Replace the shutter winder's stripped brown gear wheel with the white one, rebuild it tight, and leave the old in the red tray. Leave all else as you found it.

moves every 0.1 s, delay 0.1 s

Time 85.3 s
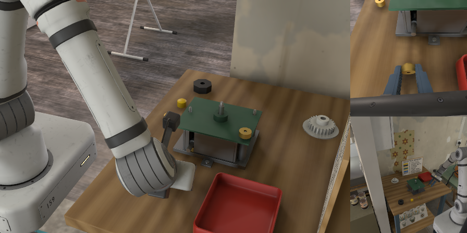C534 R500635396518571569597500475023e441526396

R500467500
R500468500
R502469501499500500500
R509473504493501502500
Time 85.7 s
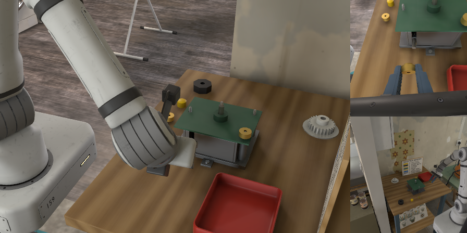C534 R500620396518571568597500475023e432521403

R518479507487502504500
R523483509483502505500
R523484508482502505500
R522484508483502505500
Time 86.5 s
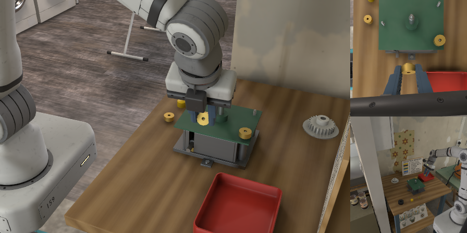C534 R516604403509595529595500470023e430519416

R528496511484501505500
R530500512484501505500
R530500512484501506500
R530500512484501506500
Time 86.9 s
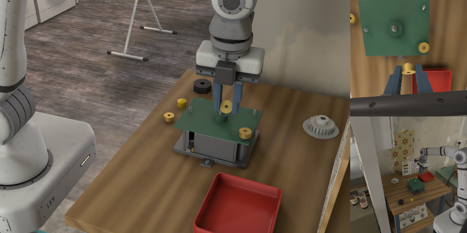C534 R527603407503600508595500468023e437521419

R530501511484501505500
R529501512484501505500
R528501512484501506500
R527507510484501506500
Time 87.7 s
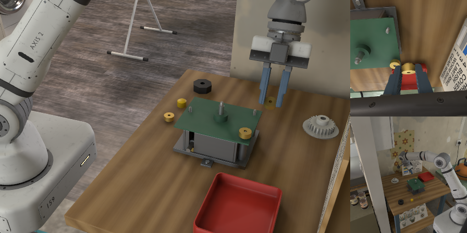C534 R550607416485591462593500464023e468537430

R521517508483501506500
R522516509483501506500
R521518508484502506500
R513528505490501504500
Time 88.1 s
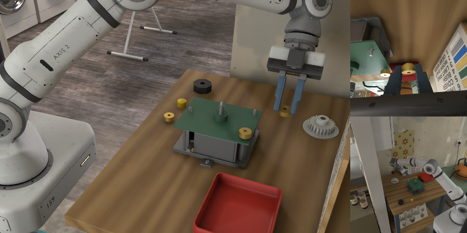C534 R559614419476577442592500462023e483553438

R504538501496500502500
R498542499
R499542500
R500530501
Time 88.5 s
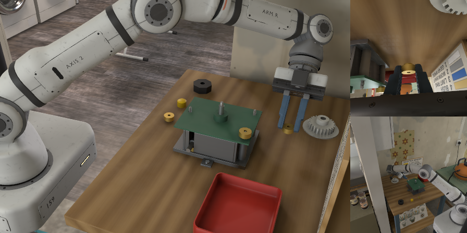C534 R563628421472570435592500461023e491564442

R500515500
R499505500
R500502500
hold
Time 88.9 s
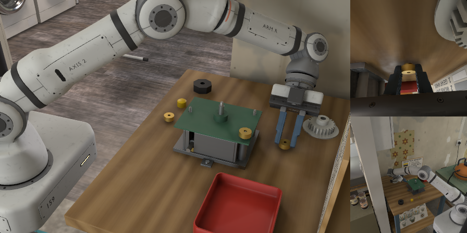C534 R563636421472571435592500461023e492567442

hold
R500500500
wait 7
R500500500500500500519
hold
hold
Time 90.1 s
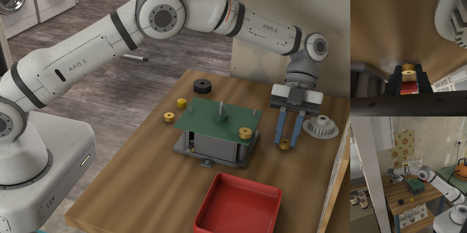C534 R563636421472571435592500461023e492567442

hold
hold
hold
R500497501
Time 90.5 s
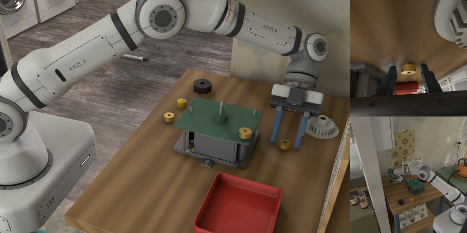C534 R563637421472571435592500461042e492567442

R503490507
R505484512501500499500
R503488508507500497500
R500494501513500494500
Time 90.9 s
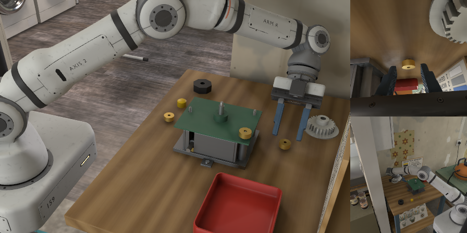C534 R564632424474574438592500461042e492566442

R499497497516500493500
R499498499517500493500
R499498498517501493500
R499498498517501493500
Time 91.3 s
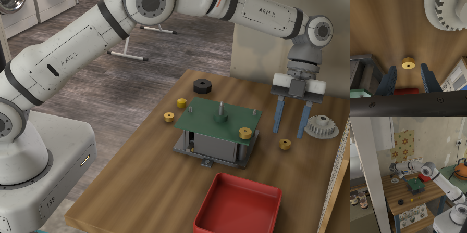C534 R564631423481587454592500461042e487558438

R499498498517500492500
R499498498516500492500
R499497498516500493500
R499498498517500493500
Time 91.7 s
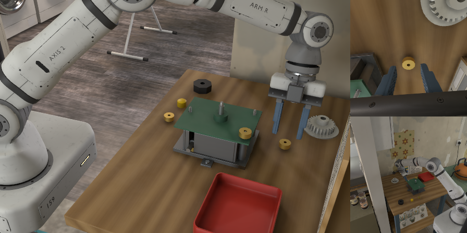C534 R563631422491597476592499460042e481549431

R499499498517500493500
R499498498515500494500
R500499499509500496500
hold
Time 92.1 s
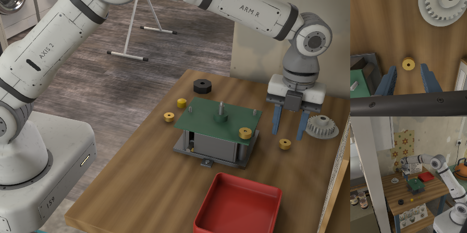C534 R563630422499600499592500461042e476543424

hold
R500496500
R500481500500502500500
R498464499500505500500
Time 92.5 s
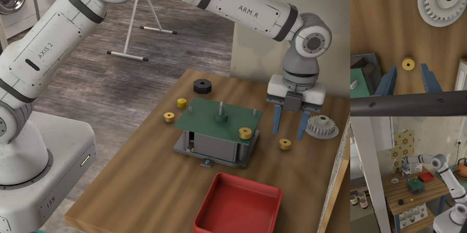C534 R563629422500600500592500460042e475543423

R487458494500509500500
R474463488500513500500
R460477482500514500500
R452491479500515500500
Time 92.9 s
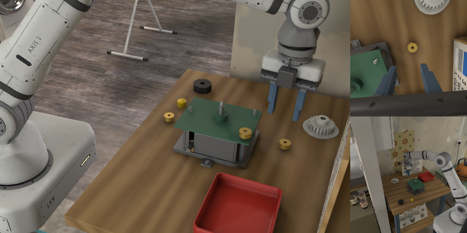C534 R556613418500600500585500447042e467536422

R452505478500514501500
R459514481500513501500
R476520489500509500500
R491520496500505500500
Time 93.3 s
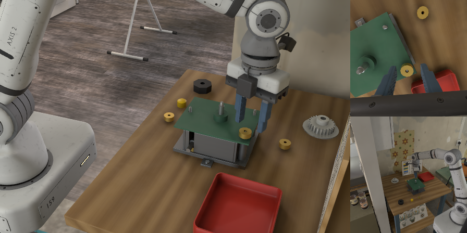C534 R538616410500600500573500432042e452527420

R499513500
R501505500
R500500500
hold
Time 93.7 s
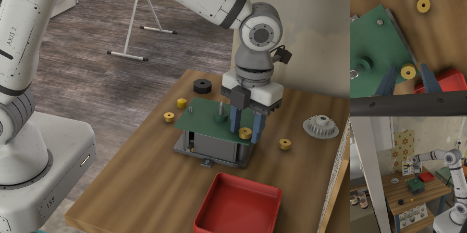C534 R537621409500600500571500430042e452527419

R500500500500500500460
R500500500500500500460
R500500500500500500460
hold
hold
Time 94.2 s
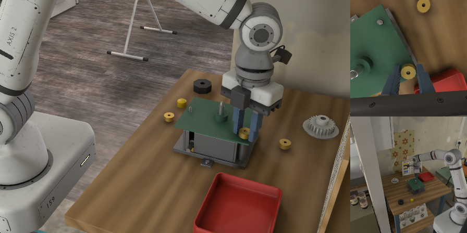C534 R537621409500600500571500430024e452527419

hold
R500499500500496500500
R500499500500477500500
R500499500500455500500
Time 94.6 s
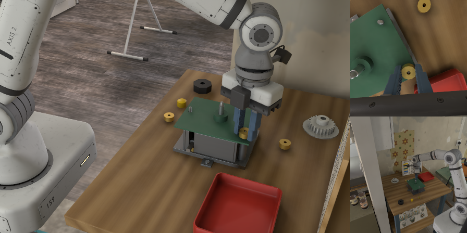C534 R537621409500600500573500431023e452527419

R500499500500443500500
R500499500500441500500
R500499500500441500500
R500499500500441500500
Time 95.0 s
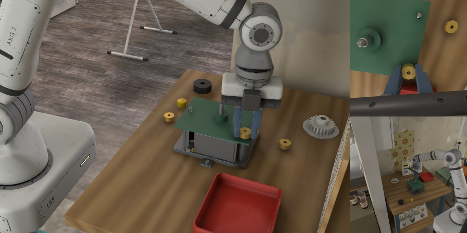C534 R537621409500600500600500497023e452527419

R500499500500441500500
R500499500500441500500
R500498500500441500500
R500498500501441500500
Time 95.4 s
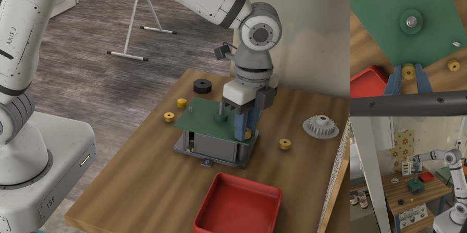C534 R537621409500600500568500574023e452527419

R500498500501442500500
R500498500500442500500
R500498500500441500500
R500498500500441500500
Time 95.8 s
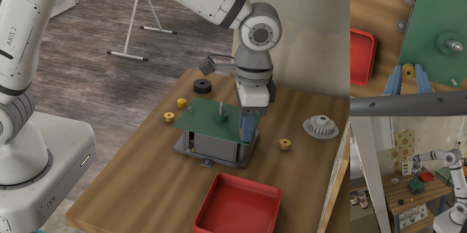C534 R536621409500600500490500599023e452527419

R500498500500441500500
R500498500500441500500
R500498500500441500500
R500498500501441500500
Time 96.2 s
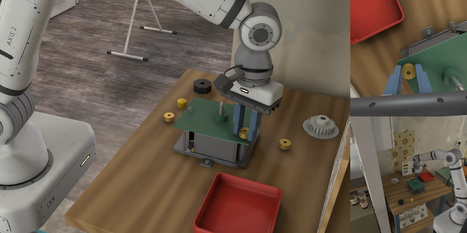C534 R537621409500600500418500557023e452526419

R500498500500441500500
R500498500500441500500
R500498500500441500500
R500497500500441500500
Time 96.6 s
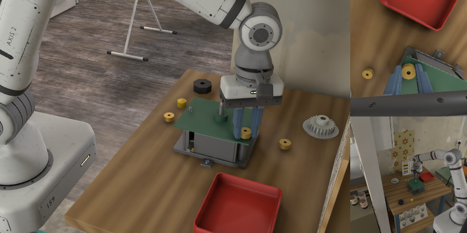C534 R537621409500600500403500476023e452527419

R500497500500441500500
R500497500500445500500
R500497500500465500500
R500497500500486500500
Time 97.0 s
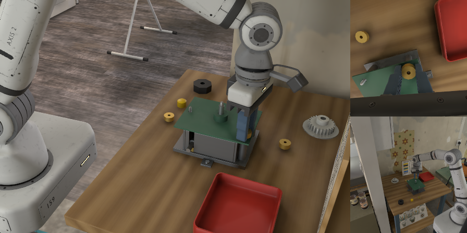C534 R537621409500600500452500412023e452527419

hold
hold
R500500500
hold
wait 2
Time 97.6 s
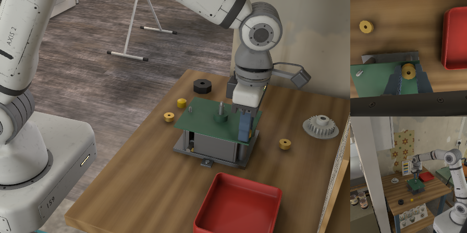C534 R537621409500600500464500407023e452527419

R500500500500500500511
hold
hold
hold
R499499500500502500500
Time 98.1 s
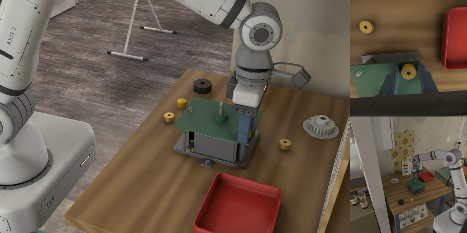C534 R537621409500600500464500407034e452527419

R499499500500519500500
R499498500500542500500
R500498500500555500500
R500499500500558500500
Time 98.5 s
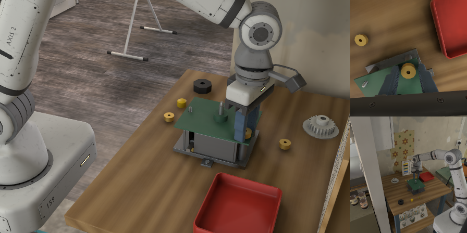C534 R537620409500600500431500428034e452526419

R500500500500558500500
R500500500500558500500
R500500500500558500500
R500500500500559501500
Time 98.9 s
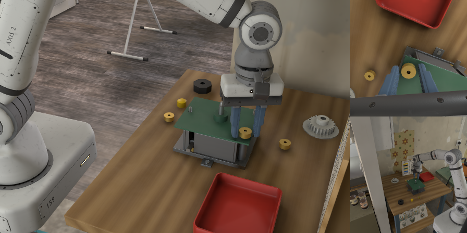C534 R537620409500600500400500503034e452526419

R500500500500559501500
R500500500500558500500
R500500500500558500500
R500500500500558500500
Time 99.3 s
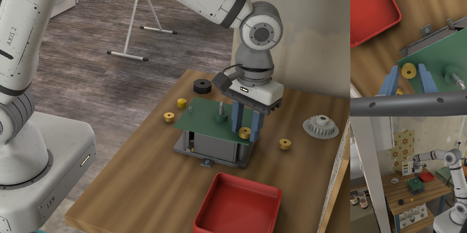C534 R537621409500600500436500577034e452527419

R500500500500558500500
R500500501499558500500
R499499501500559500500
R500500500500559500500
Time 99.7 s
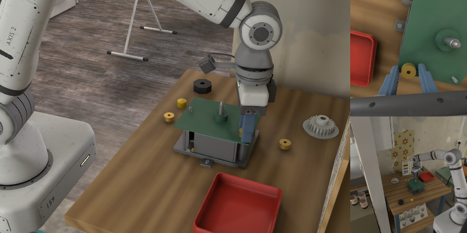C534 R537621409500600500515500599034e452527419

R500500499500558500500
R500500500500558500500
R500500500500559500500
R499500500500559500500
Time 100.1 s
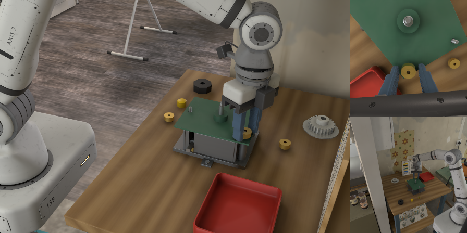C534 R537621409500600500584500554034e452527419

R500500500500558500500
R500500500500558500500
R500500500500558500500
R500500500500558500500
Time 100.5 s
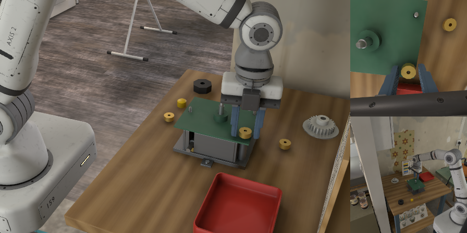C534 R537621409500600500596500472034e452527419

R500500500500558500500
R500500500500557500500
R500500500500540500500
R500499500500517500500
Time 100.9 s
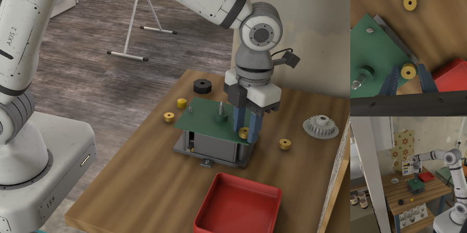C534 R537621409500600500546500411034e452527419

hold
hold
R499500500500500500466
hold
hold
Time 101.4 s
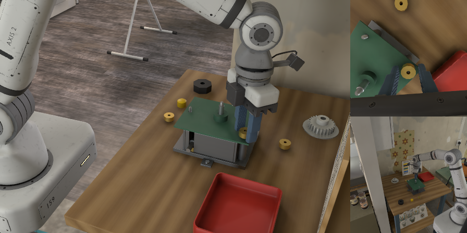C534 R537621409500600500540500408034e452527419

hold
R500500500500498500500
R500500500500481500500
R500500500500459500500
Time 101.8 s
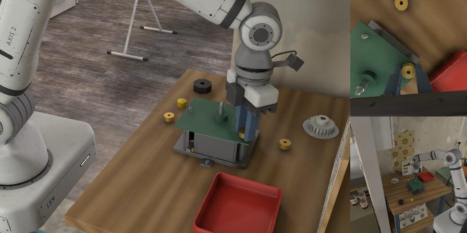C534 R536621409500600500540500409023e452527419

R500500500500445500500
R500500500500442500500
R500499501500442500500
R500499501500442500500
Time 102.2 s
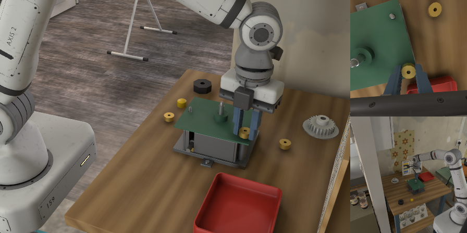C534 R537621409500600500590500456023e452527419

R500499501500441500500
R500499501500441500500
R500499501500441500500
R499499501501442500500
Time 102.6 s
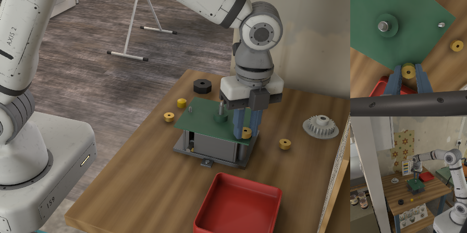C534 R537621409500600500593500538023e452527419

R499499501501442500500
R499499501501442500500
R499499500501441500500
R499499500501441500500
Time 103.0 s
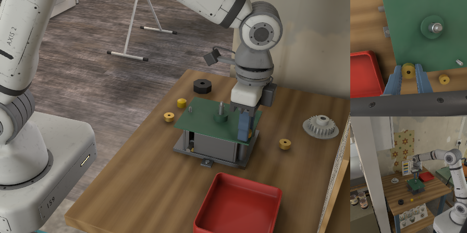C534 R537621409500600500533500594023e452526419

R499499500500442500500
R499499500500442500500
R499499500500442500500
R499498500500441500500
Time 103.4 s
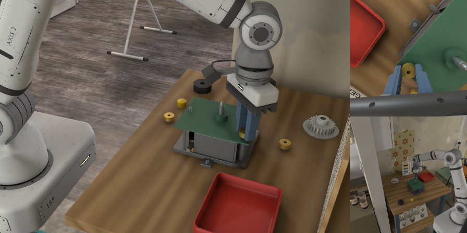C534 R537621409500600500452500587023e452526419

R499498500500441500500
R499498500500442500500
R499498500500442501500
R500498500500441501500
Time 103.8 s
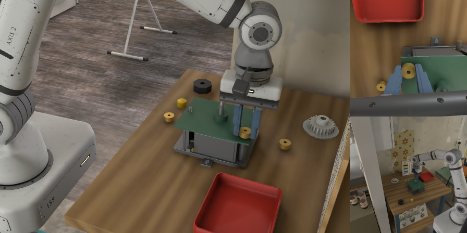C534 R537621409500600500402500522023e452526419

R500498499500441500500
R500498500500442500500
R500498500500442500500
R500498500500443500500
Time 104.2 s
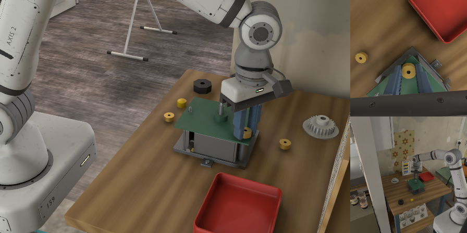C534 R537621409500600500419500441023e452526419

R500498500500460500500
R500498500500483500500
hold
hold
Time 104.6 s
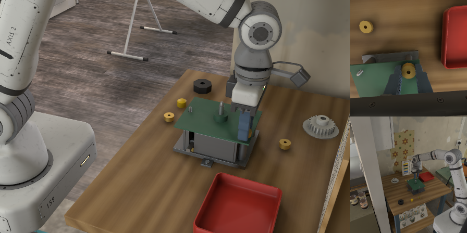C534 R536621409500600500463500407023e452526419

R500500500
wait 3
R500500500500500500511
hold
hold
